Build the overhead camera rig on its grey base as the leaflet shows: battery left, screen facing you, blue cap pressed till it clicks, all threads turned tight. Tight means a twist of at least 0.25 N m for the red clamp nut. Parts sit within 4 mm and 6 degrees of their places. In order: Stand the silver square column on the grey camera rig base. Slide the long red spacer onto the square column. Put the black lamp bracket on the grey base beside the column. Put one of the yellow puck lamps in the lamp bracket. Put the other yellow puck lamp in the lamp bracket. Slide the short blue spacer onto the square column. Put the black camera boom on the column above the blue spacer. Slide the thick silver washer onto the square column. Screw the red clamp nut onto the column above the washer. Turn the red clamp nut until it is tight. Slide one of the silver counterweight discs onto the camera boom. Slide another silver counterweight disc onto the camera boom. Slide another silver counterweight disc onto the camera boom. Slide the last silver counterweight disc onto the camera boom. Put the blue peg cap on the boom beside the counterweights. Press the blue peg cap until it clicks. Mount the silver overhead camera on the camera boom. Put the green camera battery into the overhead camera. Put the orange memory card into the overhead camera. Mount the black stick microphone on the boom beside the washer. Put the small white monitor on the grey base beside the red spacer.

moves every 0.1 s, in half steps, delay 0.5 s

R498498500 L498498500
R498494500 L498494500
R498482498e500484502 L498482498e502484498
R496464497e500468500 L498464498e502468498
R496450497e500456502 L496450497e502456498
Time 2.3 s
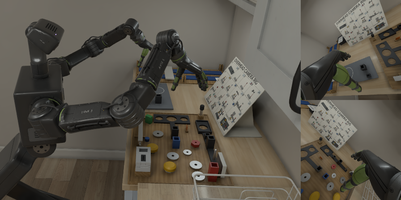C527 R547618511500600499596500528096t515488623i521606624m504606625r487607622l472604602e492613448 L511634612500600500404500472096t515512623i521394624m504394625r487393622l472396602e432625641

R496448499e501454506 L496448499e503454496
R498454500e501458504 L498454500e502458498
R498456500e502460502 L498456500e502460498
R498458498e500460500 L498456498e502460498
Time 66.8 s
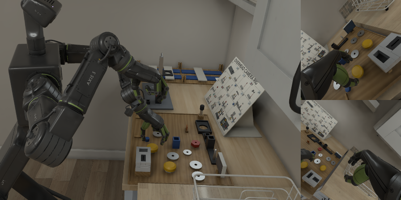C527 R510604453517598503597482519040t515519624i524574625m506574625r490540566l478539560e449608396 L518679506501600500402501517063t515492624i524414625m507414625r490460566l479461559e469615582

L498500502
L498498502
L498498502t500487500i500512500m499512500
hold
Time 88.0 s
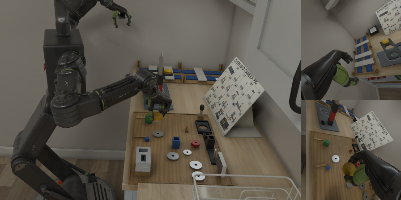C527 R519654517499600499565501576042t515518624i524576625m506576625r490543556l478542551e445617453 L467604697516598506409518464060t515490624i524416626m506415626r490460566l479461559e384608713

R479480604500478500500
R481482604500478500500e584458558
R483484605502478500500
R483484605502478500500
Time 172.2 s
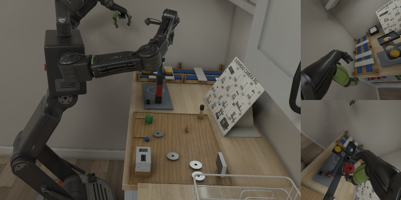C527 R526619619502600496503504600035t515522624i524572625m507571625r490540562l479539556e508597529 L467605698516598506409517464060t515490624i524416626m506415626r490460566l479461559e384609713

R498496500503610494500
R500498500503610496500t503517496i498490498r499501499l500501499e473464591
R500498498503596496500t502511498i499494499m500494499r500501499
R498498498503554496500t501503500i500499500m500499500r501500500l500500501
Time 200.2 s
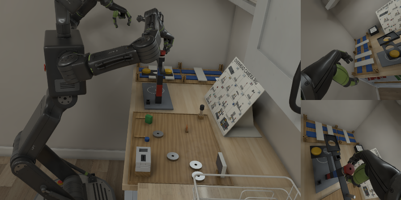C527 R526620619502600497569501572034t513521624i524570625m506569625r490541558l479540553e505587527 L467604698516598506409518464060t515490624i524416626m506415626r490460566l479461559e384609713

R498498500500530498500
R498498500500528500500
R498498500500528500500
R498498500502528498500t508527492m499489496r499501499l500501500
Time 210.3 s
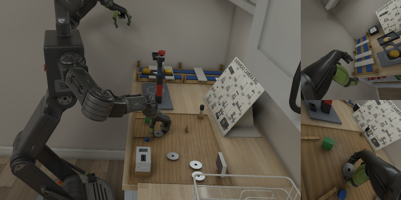C527 R524691537499600500577500563049t515515624i524579626m507579625r490540566l479540559e468616460 L467604698516598506409518464060t515490624i524416626m506415626r490460566l479461559e385609713

R500484500t501521495i499486497m500488497r500500497l501501498
R498478500m500487497r500500497l501501498
R498474500r500500497l500500498
R498470500t502522495i499487498r500501497l500500498
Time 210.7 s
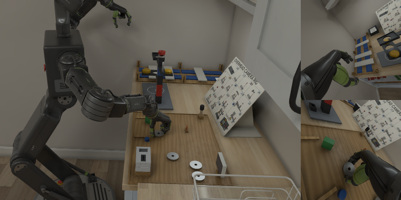C527 R524691537499600500577501563044t515519624i523578625m507577625r490540565l479540558e468616460 L467604698516598506409518464060t515490624i524416626m506415626r490460566l479461559e385609713

R498468500
R498470500m500490498r500501498l500501498
R498474500
R498484500
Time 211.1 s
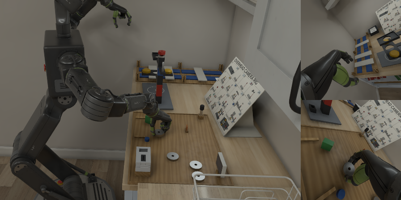C527 R524689537499600500577501563042t515519624i524576625m506576625r490540561l479540555e467615460 L467604698516598506409518464060t515490624i524416626m506415626r490460566l479461559e385609713

Rr500501499l500501499
hold
hold
R501472508r500501499
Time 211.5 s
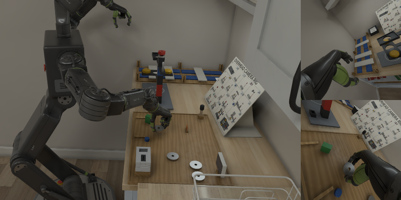C527 R524682537500600500577500563042t515519624i524576625m506575625r490541558l478541552e465615459 L467604698516598506409518464060t515490624i524416626m506415626r490460566l479461559e385609713

R501446518
R500424536
R500414553498502500500
R502410563498504498500
R501412567498504498500e556458540
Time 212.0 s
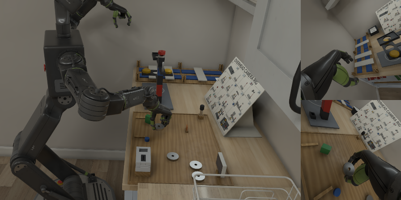C527 R524681537499600500577501563042t515519624i524576625m506575625r490542557l478542551e465615459 L467604698516598506409518464060t515490624i524416626m506415626r490460566l479461559e385609713

R501414567498504500500e557450546
R503414567498504500500e556450552
R503416571e553446559
R501418571498504498500
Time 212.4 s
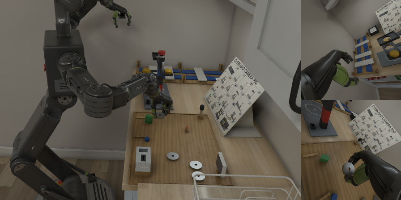C527 R524667544500600499578501563042t515519624i524576625m506575625r490543556l478542551e470612462 L467604697516598506409518464060t515490624i524416626m506415626r490460566l479461559e385609713

R501418571
R502418573500504498500
R502420575500504500500
R502424575498504500500
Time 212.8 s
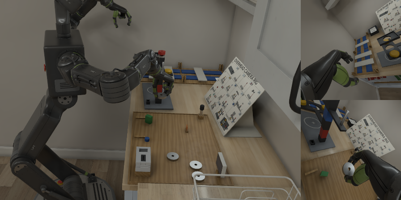C527 R525648559501600498580501560042t515519624i524576625m506575625r490543556l478542551e482602471 L467604698516598506409518464060t515490624i524416626m506415626r490460566l479461559e385609713

R502432575e519448580
R501446569500502498500e512456573
R500480549e510478550
R500510526
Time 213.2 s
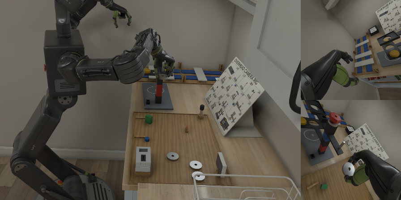C527 R526631575502600497581501558042t515519624i524576625m506575625r490543556l478542551e492590486 L467604698516598506409517464060t515490624i524416626m506415626r490460566l479461559e385609713

R501514508
hold
R499498496
hold
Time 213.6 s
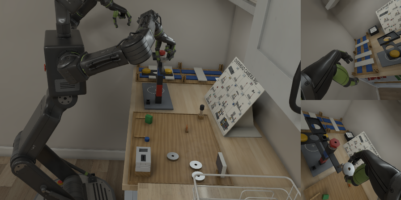C527 R527617592502600495583501556042t515519624i524576625m506575625r490543556l478542551e496579503 L467604698516598506409518464060t515490624i524416626m506415626r490460566l479461559e384609713

hold
hold
hold
R499498496
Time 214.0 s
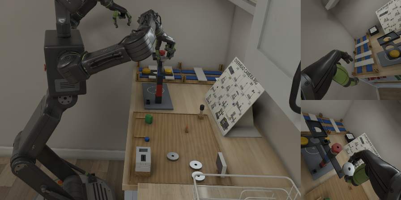C527 R527619596502600496583501556042t515519624i524576625m506575625r490543556l478542551e498579507 L467604698516598506408517464060t515490624i524416626m506415626r490460566l479461559e384609713

hold
hold
hold
R498498498
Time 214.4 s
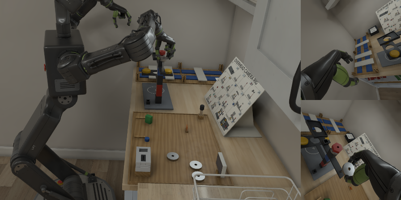C527 R527619596502600496583501556042t515519624i524576625m506575625r490543556l478542551e498579507 L467604698516598506409518464060t515490624i524416626m506415626r490460566l479461559e384609713

R498504500500500502500
R498508502499500504500
R498508500499500504500
R498508498
R498508498
R497508495
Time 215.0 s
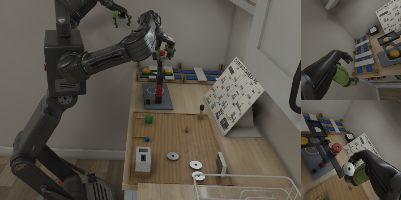C527 R527619596502600496583501556042t515519624i524576625m506575625r490543556l478542551e498579507 L467604698516598506409518464060t515490624i524416626m506415626r490460566l479461559e384609713

R497510495
R499510496
R498508498
R498508498
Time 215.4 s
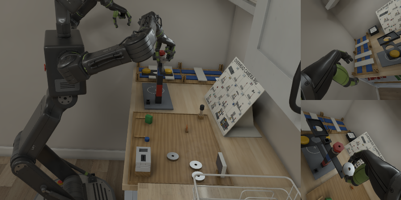C527 R527622597500600495583503556042t515519624i524576625m506575625r490543556l478542551e498580508 L467605698516598506409517464060t515490624i524416626m506415626r490460566l479461559e384609713

R498508498
R499508496
R499508496
R498508498
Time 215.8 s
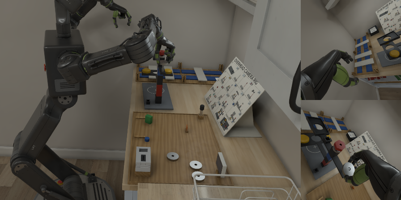C527 R527624596500600495583503556042t515519624i524576625m506575625r490543556l478542551e499581507 L467604698516598506409518464060t515490624i524416626m506415626r490460566l479461559e384609713

R498508498
R498508498
R498508498
R497510495
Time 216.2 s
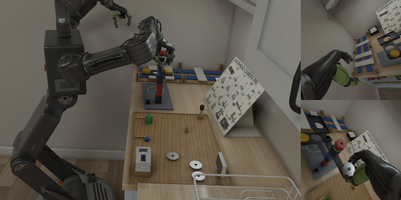C527 R527626596500600495583503556042t515519624i524576625m506575625r490543556l478542551e499582507 L467604698516598506409518464060t515490624i524416626m506415626r490460566l479461559e384609713

R497510495
R498508498
R498508498
R498508498
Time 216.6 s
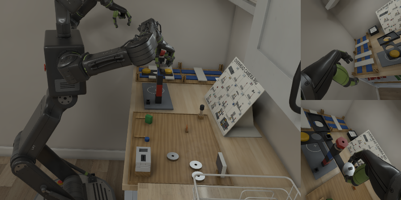C527 R527629596500600495583503556042t515519624i524576625m506575625r490543556l478542551e500584507 L467604698516598506409518464060t515490624i524416626m506415626r490460566l479461559e384609713

R499508496e500500502
R499508496e500500502
R499508496e500500502
R498506498
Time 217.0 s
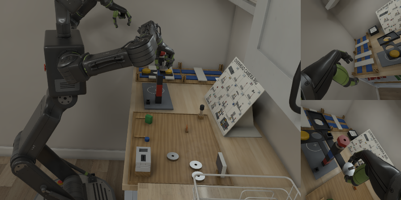C527 R527632596500600495583503556042t515519624i524576625m506575625r490543556l478542551e500585507 L467604698516598506409518464060t515490624i524416626m506415626r490460566l479461559e384609713

R498502498
hold
hold
Rt501519496i498490498m500491497
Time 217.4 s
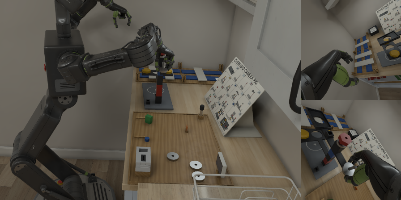C527 R527634596500600495583503556042t515519624i524576625m506575625r490543556l478542551e500585507 L467605698516598506409517464060t515490624i524416626m506415626r490460566l479461559e384609713

Rt500507499i499496500m500497499
Rt500499500i500501500m500501500
Rt500497500i501503500m500503500
Rt500496500i501505500m500505500
Rt501492500i500508500m500508500r500498503l500500502
Rt501494500i499505500m500506500r500498506l501498505
Rm500503500r500498506l501497504
R498494498r500500502l500498504
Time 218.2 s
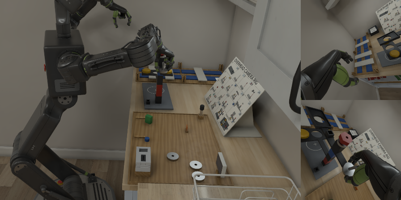C527 R527635596500600495583503556044t514517624i524576625m506576625r490543556l478542551e500585507 L467604698516598506409518464060t515490624i524416626m506415626r490460566l479461559e385609713

R499472496r500500502l500500503
R499448492r500500502
R502456464t500501500l500500502
R505478430t500499500i500501500m500501500r500500502
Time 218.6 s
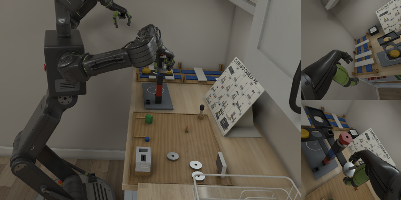C527 R527635596500600495583503556059t515510624i524584625m506584625r490541559l478541553e500585507 L467605698516598506409517464060t515490624i524416626m506415626r490460566l479461559e385609713

R509508406r500500502
R511530396e467536414
R511542396i500501500l501500501e461540415
R510544400e457546418
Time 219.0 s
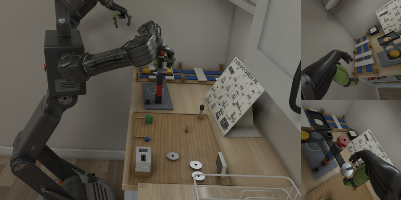C527 R527629596500600495583503556060t515509624i524584625m506584625r490540563l478540558e499583506 L467604698516598506409517464060t515490624i524416626m506415626r490460566l479461559e385609713

R510546402502500500500e450548423
R509548404
R509550404
R512550403500500500500
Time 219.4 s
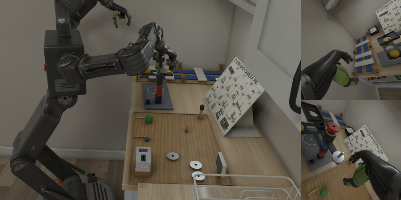C527 R529630578500600496583503556061t515509624i524585625m506585625r490540565l478539559e494589490 L467604698516598506409518464060t515490624i524416626m506415626r490460566l479461559e385609713

R511550405
R509552404502500500500
R509554406
R509556408502500500500
